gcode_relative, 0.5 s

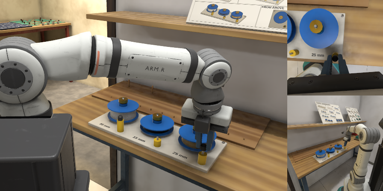R 173 -342 64, 21 -12 -97, -52 -86 0, 15. Base. Camera -397 -123 438, 92 -9 -38, -9 -100 3

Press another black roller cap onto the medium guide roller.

G91 G1 X-0.1 Y0.0 Z-5.9 A0.0 B0.0 C0.0 S0.1
